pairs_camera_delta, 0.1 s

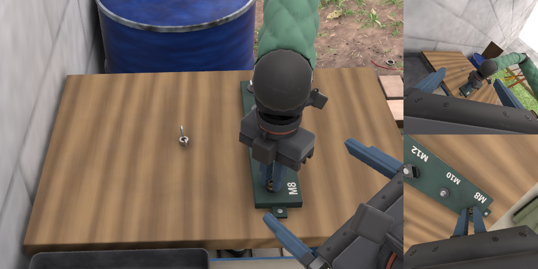R 119 77 930, 2 74 67, 77 42 -48, 12. L 122 56 588, -47 -40 78, 75 -65 11, 110. Camera 1575, -1 -74 -68

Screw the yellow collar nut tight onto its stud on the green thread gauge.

R: position x=-1 y=+0 z=-1 rotation rx=+0.4 ry=+20.7 rz=+18.8 grip=-12 | L: position x=+0 y=+0 z=+0 rotation rx=+0.0 ry=+0.0 rz=+0.0
